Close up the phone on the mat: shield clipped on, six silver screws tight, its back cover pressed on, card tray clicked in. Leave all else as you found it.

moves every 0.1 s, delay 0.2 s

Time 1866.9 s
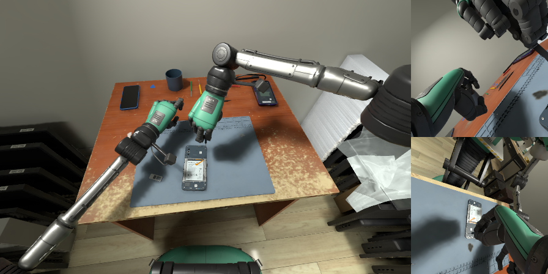C553 R504599327494599510456507411000t513538625i521548622m504554623r491533567l481534562e577538295 L479604356527564572461576448011t517471607i518435608m506457574r490460566l479460560e413592237 E500544

hold
R500500500500502500500
R499500500500504500500
hold
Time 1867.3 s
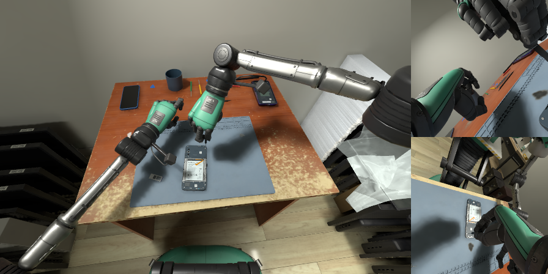C552 R504599327495599510452507413000t513538625i521548622m504554623r491533567l481534562e578538294 L479604356527564572461576448011t517471607i518435608m506457574r490460566l479460560e413592237 E500544

R500499499
hold
hold
hold
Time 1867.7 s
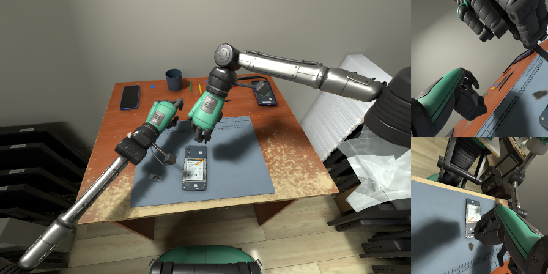C552 R504599327495599511450507414000t513538625i521548622m504554623r491533567l481534562e579538294 L479604356527564572461576448011t517471607i518435608m506457574r490460566l479460560e413592237 E500544

R500500500500502500500
R500500500500503500500e502497500
R500500500500503500500e502497500
Re501498500
hold
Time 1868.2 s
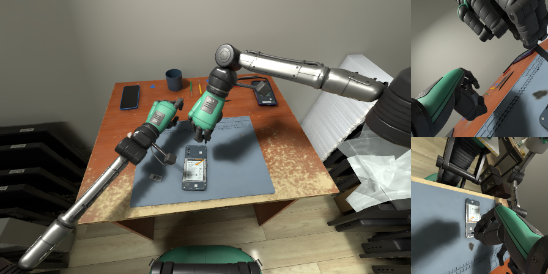C553 R504599327495599511448507415000t513538625i521548622m504554623r491533567l481534562e579538294 L479605356527564572461576448011t517471607i518435608m506457574r490460566l479460560e414592237 E500544

hold
R500500499500502500500
R500500499500504500500
hold
hold
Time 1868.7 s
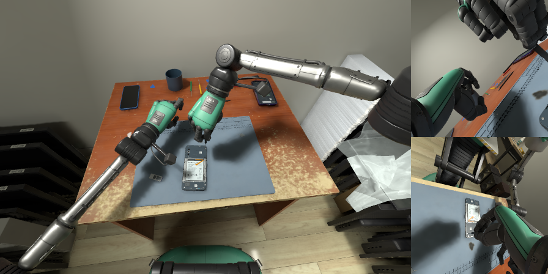C553 R504599327495599511446507416000t513538625i521548622m504554623r491533567l481534562e580538294 L479604356527564572461576448011t517471607i518435608m506457574r490460566l479460560e413592237 E500544

hold
hold
R500500500
hold
hold
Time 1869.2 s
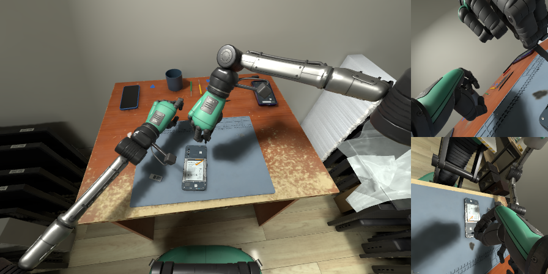C553 R504599327495599511444507417000t513538625i521548622m504554623r491533567l481534562e580538294 L479604356527564572461576448011t517471607i518435608m506457574r490460566l479460560e413592237 E500544

hold
R500501500
hold
R501501500
R501501499500504500500
R500501499499508500500
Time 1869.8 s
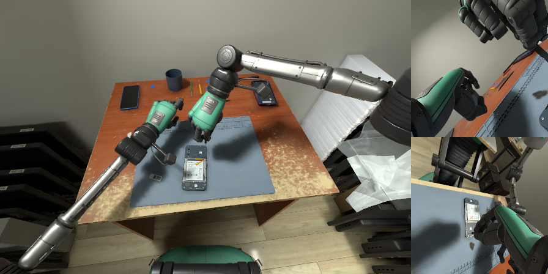C552 R504599327495599511444507417000t513538625i521548622m504554623r491533567l481534562e580538294 L479604356527564572461576448011t517471607i518435608m506457574r490460566l479460560e413592237 E500544

R499500499499511500500
R499500499500513500500
R499501499500515500500
R499501499500516500500
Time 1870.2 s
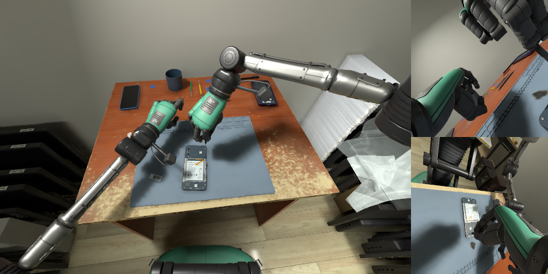C552 R503599326497599511431506428000t513538625i521548622m504554623r491533567l481534562e583538293 L479604356527564572461576448011t517471607i518435608m506457574r490460566l479460560e413592237 E500544

R499500499500516500500e511496496
R499500499500515500500
R499501500500513500500
R499501500500510500500
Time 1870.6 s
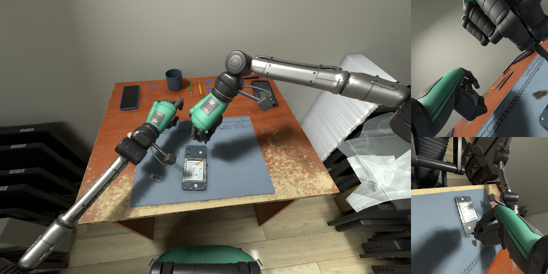C552 R503599326500599511417506444000t513538625i521548622m504554623r491533567l481534562e588537291 L479604356527564572461576448011t517471607i518435608m506457574r490460566l479460560e413592237 E500544

R500500500500506500500
hold
hold
hold
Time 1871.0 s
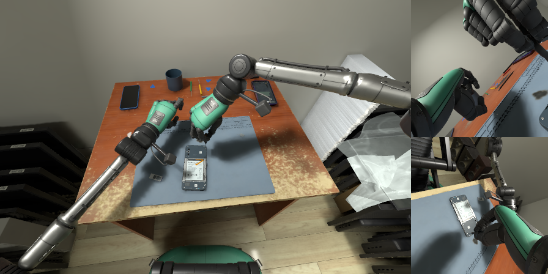C552 R503599326501599511413506450000t513538625i521548622m504554623r491533567l481534562e590537290 L479604356527564572461576448011t517471607i518435608m506457574r490460566l479460560e413592237 E500544

R499501500500504500500
R499501499500509500500
R499500499499514500500
R499500500499517500500
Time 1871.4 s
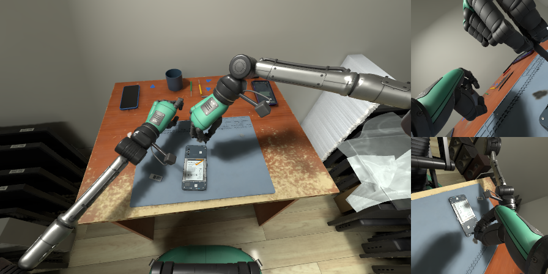C553 R503599326501599511411506455000t513538625i521548622m504554623r491533567l481534562e591536289 L479604356527564572461576448011t517471607i518435608m506457574r490460566l479460560e413592237 E500544

R499501500500518500500e508492496
R499501500500518499500
R499500500500519499500
R498501500500519500500
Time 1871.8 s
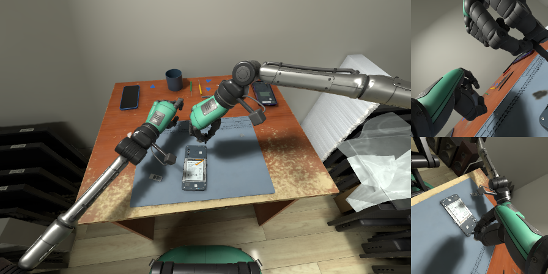C552 R502599326504599510403507478000t513538625i521548622m504554623r491533567l481534562e593534288 L479604356527564572461576448011t517471607i518435608m506457574r490460566l479460560e414591237 E500544

R498501500500518500500
R499500500500518500500
R499500500500519500500
R499501500500518500500
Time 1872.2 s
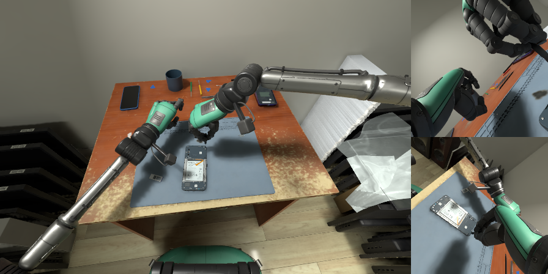C552 R502599326507599509400507503000t513538625i521548622m504554623r491533567l481534562e595532287 L479605357527564572461576448011t517471607i518435608m506457574r490460566l479460560e414592237 E500544

R499501500500516500500e499492501
R499501500500512500500
R499501500500507500500
R500500500
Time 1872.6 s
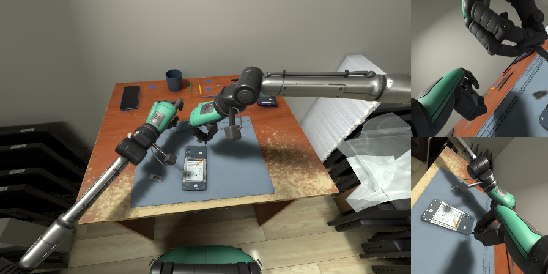C552 R501599326509599507404507527000t513538625i521548622m504554623r491533567l481534562e596529287 L479605357527564572461576448011t517471607i518435608m506457574r490460566l479460560e414592237 E500544

hold
hold
R500501500
R500501500499502500500
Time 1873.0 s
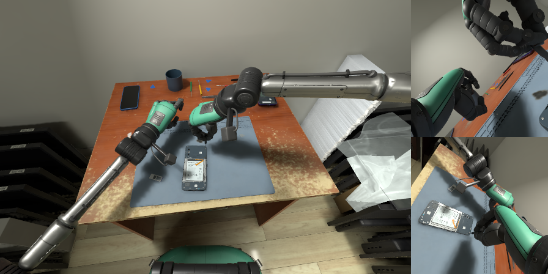C552 R501599326509599507404507527000t513538625i521548622m504554623r491533567l481534562e596529287 L479605356527564572461576448011t517471607i518435608m506457574r490460566l479460560e414592237 E500544

R499501500499506500500
R499501501500511500500
R499501501500516500500
R499501500500518500500
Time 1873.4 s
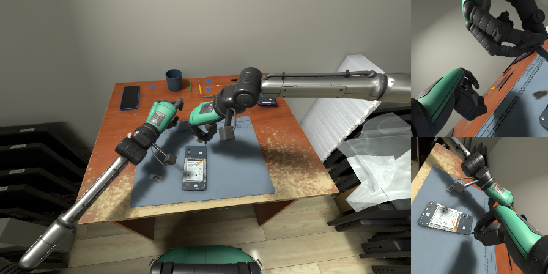C552 R501599326509599506406507535000t513538625i521548622m504554623r491533567l481534562e596529287 L479605357527564572461576448011t517471607i518435608m506457574r490460566l479460560e414592237 E500544

R499501500500519499500
R499501501500519499500
R499501501499519500500
R499500501500519500500
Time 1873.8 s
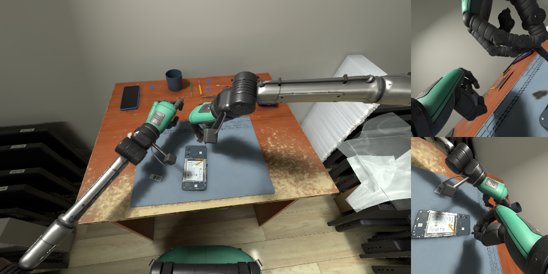C552 R501599326511599503418507557000t513538625i521548622m504554623r491533567l481534562e595529288 L479605356527564572461576448011t517471607i518435608m506457574r490460566l479460560e413592237 E500544

R499501501500519500500e493500504
R499501501500518500500
R500501501500518499500
R500501501500517499500
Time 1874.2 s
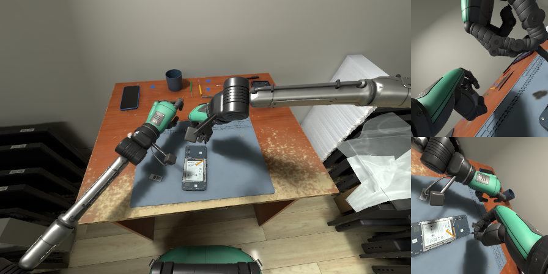C552 R501599327511599500436507576000t513538625i521548622m504554623r491533567l481534562e592530289 L479605356527564572461576448011t517471607i518435608m506457574r490460566l479460560e414592237 E500544

R499501500499515500500
R500501500499510500500
hold
hold
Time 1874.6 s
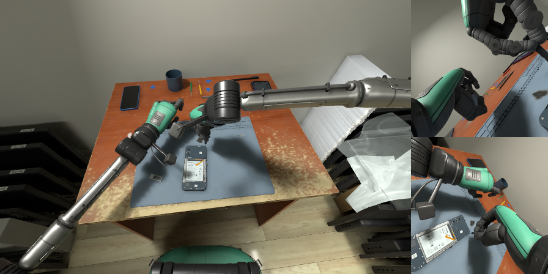C552 R500599327511599497452508587000t513538625i521548622m504554623r491533567l481534562e589531291 L479605357527564572461576448011t517471607i518435608m506457574r490460566l479460560e414592237 E500544

hold
R500499501500501500500
R500498501
R500498500500498500500
R500497499500492500500
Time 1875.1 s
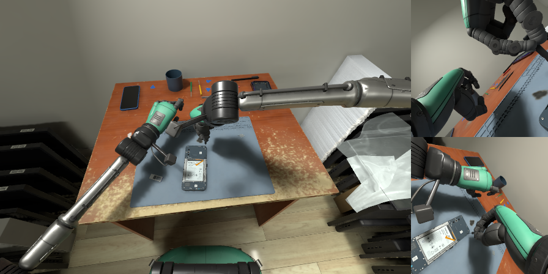C552 R500599327511599497454508588000t513538625i521548622m504554623r491533567l481534562e589531291 L479605357527564572461576448011t517471607i518435608m506457574r490460566l479460560e414592237 E500544

R501497499500481501500
R501498498500471501500e514493493
R503500498501462501500
R502500497501457500500e511487494
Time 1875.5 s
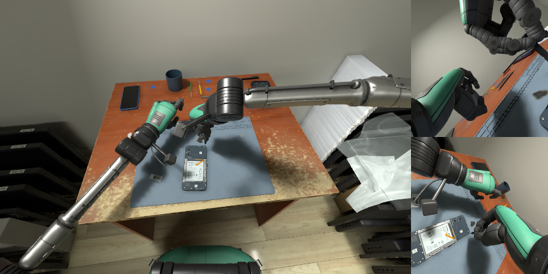C552 R501598326511599499435508575000t513538625i521548622m504554623r491533567l481534562e593530289 L479605356527564572461576448011t517471607i518435608m506457574r490460566l479460560e414592237 E500544

R503499498501455501500
R503499499500456501500
R503500500500457501500
R502500500500454500500e493525503
